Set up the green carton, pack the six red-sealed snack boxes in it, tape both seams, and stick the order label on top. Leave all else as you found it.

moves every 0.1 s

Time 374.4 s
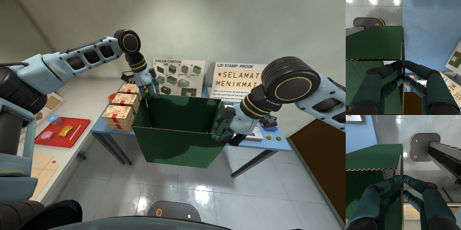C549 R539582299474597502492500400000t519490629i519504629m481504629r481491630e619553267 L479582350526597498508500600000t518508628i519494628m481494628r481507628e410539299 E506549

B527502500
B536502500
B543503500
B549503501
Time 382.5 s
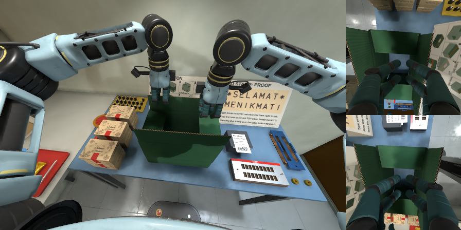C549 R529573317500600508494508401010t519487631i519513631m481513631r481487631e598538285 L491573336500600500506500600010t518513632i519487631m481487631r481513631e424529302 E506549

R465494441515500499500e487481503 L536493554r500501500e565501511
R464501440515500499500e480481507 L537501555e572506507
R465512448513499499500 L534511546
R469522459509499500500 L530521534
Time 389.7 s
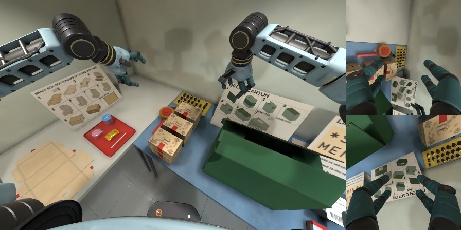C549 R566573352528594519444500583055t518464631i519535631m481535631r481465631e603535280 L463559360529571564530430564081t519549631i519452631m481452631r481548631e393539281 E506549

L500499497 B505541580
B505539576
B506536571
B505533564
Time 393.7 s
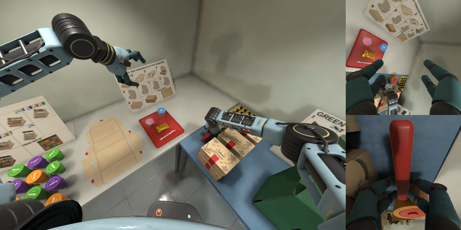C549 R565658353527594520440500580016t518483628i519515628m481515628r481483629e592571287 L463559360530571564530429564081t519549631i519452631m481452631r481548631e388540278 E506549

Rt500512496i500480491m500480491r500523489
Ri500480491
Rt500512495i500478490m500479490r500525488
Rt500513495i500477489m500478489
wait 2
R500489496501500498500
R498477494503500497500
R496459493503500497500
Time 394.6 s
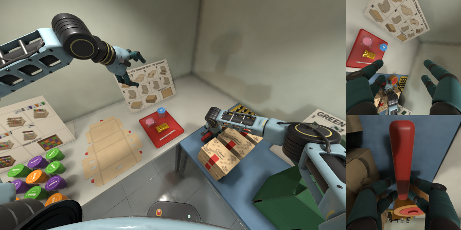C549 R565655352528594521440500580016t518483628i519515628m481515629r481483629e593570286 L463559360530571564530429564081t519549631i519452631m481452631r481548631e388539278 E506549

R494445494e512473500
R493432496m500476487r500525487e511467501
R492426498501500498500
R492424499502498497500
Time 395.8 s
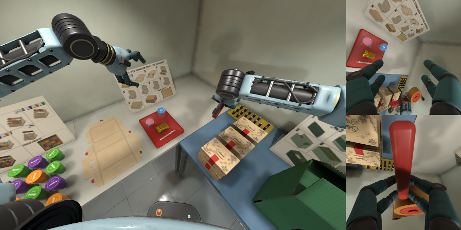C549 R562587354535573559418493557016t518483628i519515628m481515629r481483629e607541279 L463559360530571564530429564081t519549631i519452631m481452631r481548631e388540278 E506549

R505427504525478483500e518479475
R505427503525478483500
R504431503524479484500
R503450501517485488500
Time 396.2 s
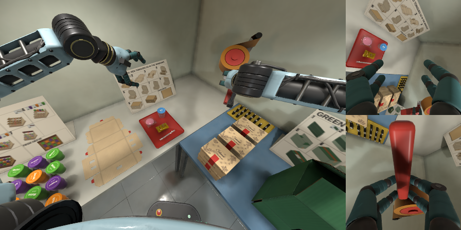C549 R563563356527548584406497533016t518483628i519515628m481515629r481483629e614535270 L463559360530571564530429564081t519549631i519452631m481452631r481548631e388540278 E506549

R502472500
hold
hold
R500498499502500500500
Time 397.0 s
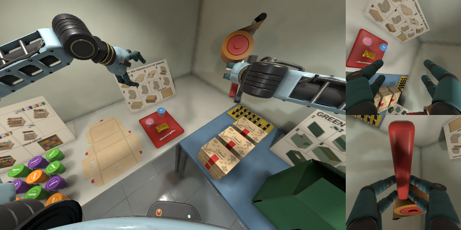C549 R564556357524539589403500526016t518483628i519515628m481515629r481483629e616535267 L463559360529571564530429564081t519549631i519452631m481452631r481548631e388540278 E506549

B492499486
B483497471
R501497495502500500500 B474496456
B466496443
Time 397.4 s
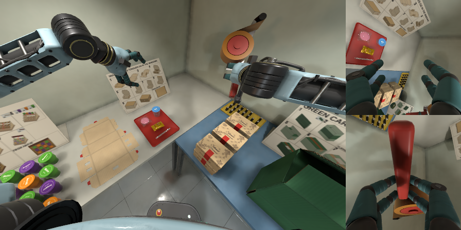C549 R564557356524539589403501526016t518483628i519515628m481515629r481483629e617535265 L463559359530571564530430565081t519549631i519452631m481452631r481548631e389539276 E506549

B460496433
B456495427
B455495425
B456496426
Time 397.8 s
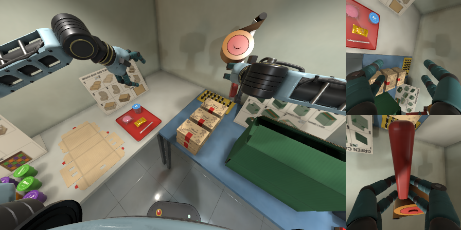C549 R564556357524538589403500526016t518483628i519515628m481515629r481483629e616535267 L462559360529571564530429564081t519549631i519452631m481452631r481548631e388540278 E506549

B459496430
B464496438
B470496449
B478497463
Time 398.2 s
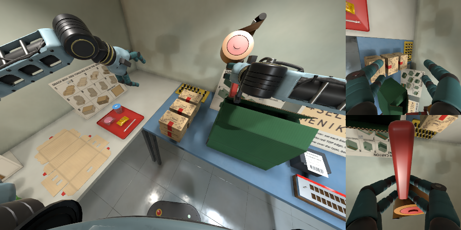C549 R564556357524538589403500526016t518483628i519515628m481515629r481483629e615535268 L462559361529571564530429564081t519549631i519452631m481452631r481548631e388540280 E506549

B488498479
hold
hold
hold
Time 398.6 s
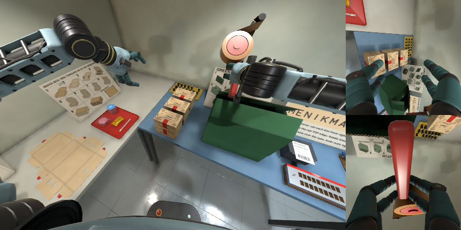C549 R564557357524538589403500526016t518483628i519515628m481515629r481483629e616535268 L463559361529571564530430564081t519549631i519452631m481452631r481548631e388540279 E506549

R499498497
hold
hold
Rt500512496m500475486
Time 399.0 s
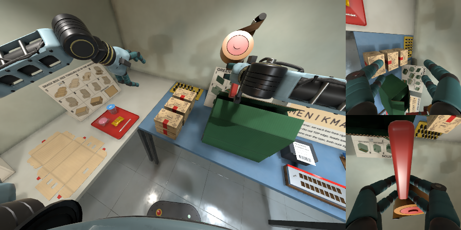C549 R564556357524538589403500526016t518483628i519515628m481515629r481483629e616535267 L463559360529571564530429564081t519549631i519452631m481452631r481548631e388540279 E506549

hold
hold
hold
hold
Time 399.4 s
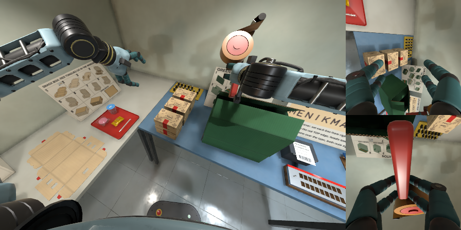C549 R564557357524538589403500526016t518483628i519515628m481515629r481483629e616535267 L463559360529571564530430564081t519549631i519452631m481452631r481548631e388540278 E506549

hold
hold
R512496493504504511500 L512501498498499498500i500499500m500499500r500501500
R525493488508507521500 L524503497495498496500t500501500i500498500m500498500r500502500
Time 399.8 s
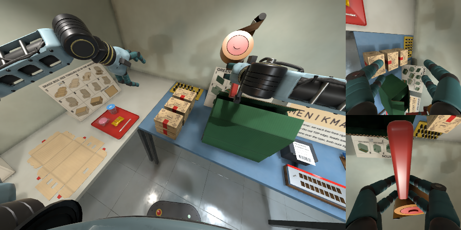C549 R564556356524538589404498526016t518482629i519515628m481515629r481483629e617535267 L463559360530571564529430565081t519549631i519452631m481452631r481548631e389539279 E506549

R536490483511510530500 L534503496493498494500
R541490481512511533500 L539503495492497494500t500502500i500498500m500498500
R541489481512512534500 L539503496492497494500
R539490481512512534500 L538504496492497494500m500498500r500501500
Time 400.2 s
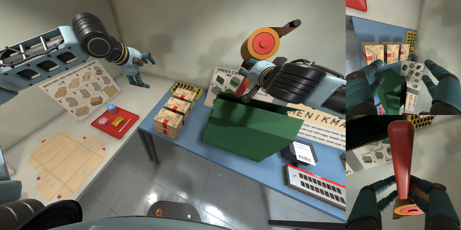C549 R576554351521536591415461535016t518482629i519515628m481515629r481483629e624541254 L475561359532574559523434571084t519550631i519450631m481450631r481550631e394538286 E506549

R538490482511511533500 L536504497492497493500i500499500
R538491482511511533500 L536504496493497493500t500501500i500498500r500502500e523495518
R538492482511510533500 L536504496493497493500m500499500e524494517
R538493481511510533500 L537504496493498493500t500502500m500498500r500502500
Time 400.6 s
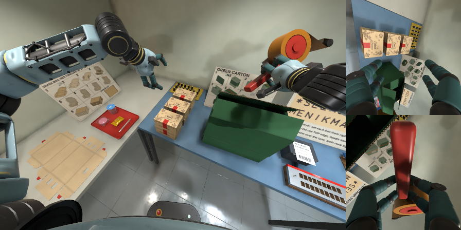C549 R589551346519534592442429539016t519483629i519515628m481515629r481483629e629547239 L487562359536577553515439578086t519551631i519449631m481449631r481551631e402536292 E506549

R538493481510510533500 L537504496492498493500
R538494482510510533500 L536504496492497493500i500499500r500502500
R538495482510510534500 L536504496492497493500
R538496482510510534500 L535504496493497493500t500501500i500498500m500499500
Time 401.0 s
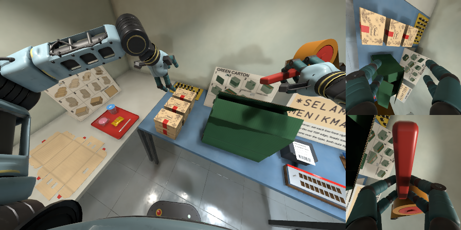C549 R602550341517531593479409535016t519483629i519515628m481514628r481482629e629551225 L500564358540579547508446584088t519553631i519448631m481447631r481553631e410536298 E506549

R538498481509509534500e494515464 L536504496493498493500
R538499481509509533500e493516468 L536504496493497493500t500502500i500498500m500498500r500501500
R537500482509509533500e492516471 L536504496492497494500e529500511
R537501482509509533500e492514474 L535503497492497493500i500498500m500498500r500502500e528498510
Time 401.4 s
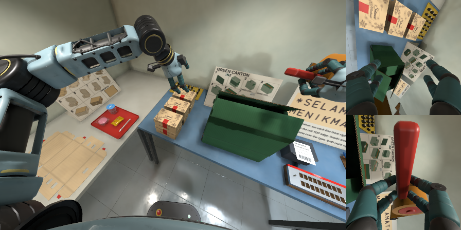C549 R615549336515529595520406526016t519483629i519515629m481514628r481482629e627555213 L512565358545579541502453588092t519554631i519446631m481446631r481553631e419536302 E506549

R537502482508508533500e491513476 L535504497492497493500e528501509
R538504482508508533500 L535504496493497493500t500501500r500502500
R537505482508508533500 L535504496493497493500m500499500
R537506482508508533500 L536504496493497493500t500502500i500499500m500499500
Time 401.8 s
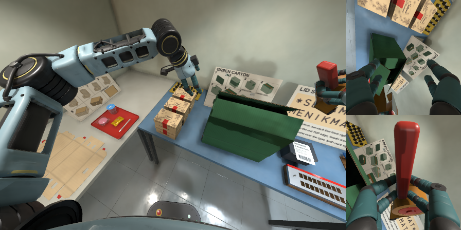C549 R628551330512527596557419515016t519483629i519515629m481514628r481482629e624560205 L524567357549579536496461592094t519555631i519445631m481445631r481555631e428537305 E506549

R538508481507508534500 L536504496493497493500r500501500
R538509481507508534500e492511488 L536504496492497493500i500498500m500498500r500502500
R538511481507507534500e492513489 L535504496492498493500
R537512482507507534500e493514492 L535504496492498493500t500501500
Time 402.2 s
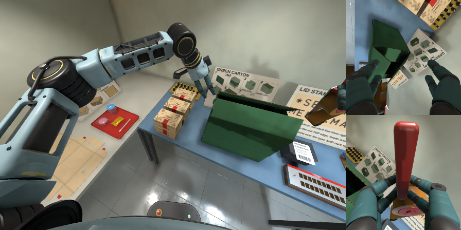C549 R641555325510524597585448504016t519483629i519515629m481514628r481482629e621564199 L537569356554579530490471595097t519557631i519443631m481443631r481557631e439539307 E506549

R537514482507507534500e495513497 L535504496493497493500
R537515482506507535500 L536504496493497493500t500501500i500499500m500499500r500501500
R537515482506506535500 L536504496493497493500
R537517482506506535500 L535504497493497493500t500501500i500498500m500498500r500501500
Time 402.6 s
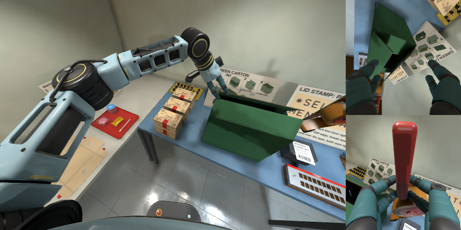C549 R653560320508522597599486495016t519482629i519515629m481514628r481482629e619568198 L549570356559577525485480597099t519558631i519442631m481442631r481558631e449541307 E506549

R537518482506506535500 L535504496493497493500i500499500m500499500
R538519482506506535500 L535504496493497493500t500502500i500499500m500499500r500501500
R537520482505505536500 L535504496493497493500
R537521482505505536500 L534505496493497494500i500499500m500499500r500501500
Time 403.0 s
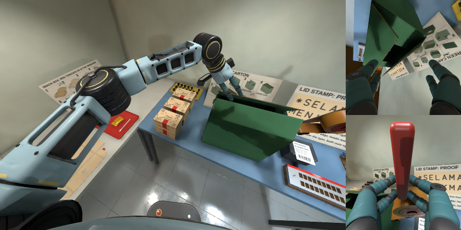C549 R666567314506519598595528489016t518482629i519514629m481514628r481482629e618572199 L562572355564574520481490598102t519560631i519441631m481441631r481559631e461544305 E506549

R537522482505505536500 L531506496494497494500r500501500
R537522482505505536500e505506516 L526507497494497495500
R537523482504505536500e507504519 L519510497496498496500
R536523482504505536500e510501522 L512511498497498497500
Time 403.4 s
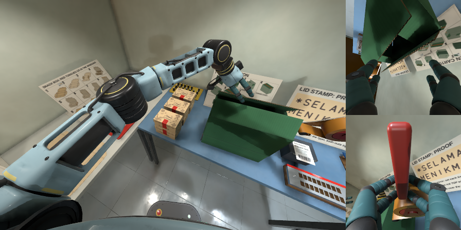C549 R679575309503516599575565487016t518482629i519514628m481514628r481482629e619574204 L571575354568572516478499598104t519560631i519440631m481440631r481560631e471547302 E506549

R534524483504504534500e509502525 L506514498
R531524485504504532500e509501527 L501517498500498499500
R523526488503503527500e508502527 L499520498500497499500
R516527491502503522500e506504524 L497523498500494499500
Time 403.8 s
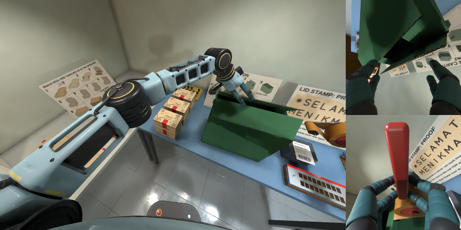C549 R690584305502513599546588487016t518482629i519514628m481514628r481482629e622575212 L574580354568571517476500597104t519560631i519440631m481440631r481560631e472549301 E506549

R505529495501502515500e502511519 L497526498500492500500e495507503
R496530499501501509500 L497529498500489500500
R489532502500501505500 L498531498500488500500
R485531504 L498532498500487500500
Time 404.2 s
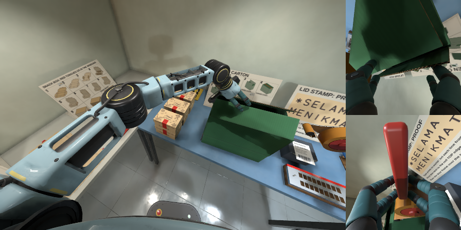C549 R692594304501513599533593488016t518482629i519514628m481515628r481483629e622579216 L573589355567571524466500594106t518561631i519438631m481440631r481560631e470552303 E506549

R482527506 L498529499500489500500
R480520507 L498525499500491500500i500503501
R478512508500500501500 L498518500
R478506508500500502500 L499513500500497501500
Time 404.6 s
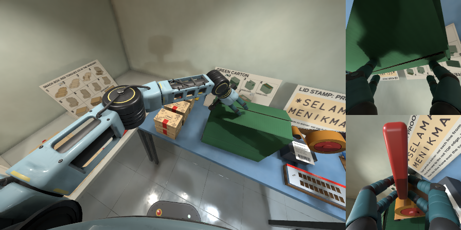C549 R686602307502513599533594487016t518482629i519514628m481515628r481483629e619584215 L573596355564570531456500590104t517559631i519439631m481440631r481560631e469554304 E506549

R481501507500500504500 L499509500500498501500t502501499i500502501
R485499506501500507500
R489498504501501508500
R491498503501501509500 Lt503502500
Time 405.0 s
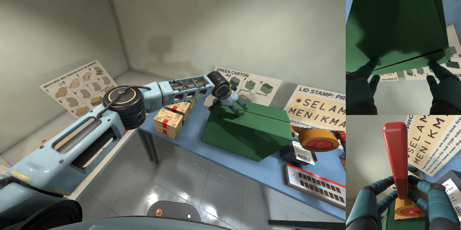C549 R681603309502513599528595487016t518482629i519514628m481515628r481483629e617586211 L574596355563571532455500589103t517559631i519439631m481440631r481560631e470554303 E506549

R493498502501500507500e498503500
Re499503502 Lt504502500
Rt500514494i500480489m500476487 L499506501i500502501
hold
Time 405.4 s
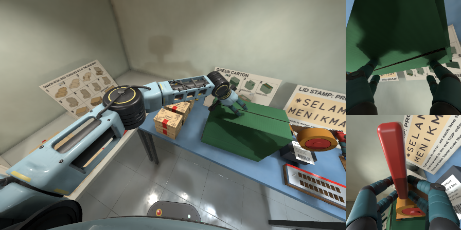C549 R680603309502513599522597487016t518481629i519513628m481515628r481483629e616586211 L573596355563571532455500589105t518561631i519440631m481440631r481560631e469554304 E506549

Lt503499500
Ri500481491 Lt503499500
R498496501
R498491501
R497486501 Lt503498501
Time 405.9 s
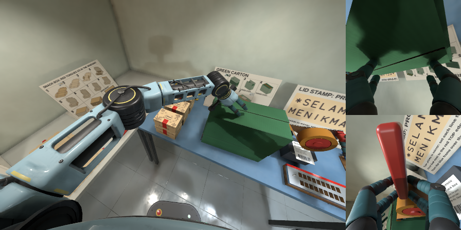C549 R680602309501513599523597487016t518481629i519513628m481516628r481484629e616586211 L573596355563571532455500589105t519561631i519439631m481440631r481560631e469554304 E506549

R497483500500500500500 Li500503501
R496475501498500496500
R494463502496499488500
R491451503494499481500
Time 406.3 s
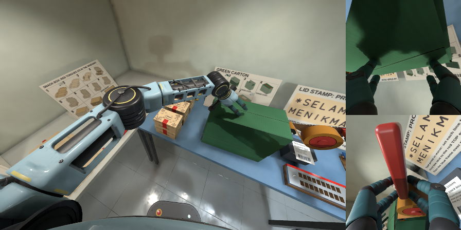C549 R679596309502515599527595485016t518481629i519513628m481516628r481484629e617583208 L573596355563571532455500589105t519561631i519439631m481440631r481560631e469554304 E506549

R489443504492499475500 Li500504501
R486440505491499472500 Lt502498500
R481441507490499471500
R475445510490499471500e504473489 Li500505501
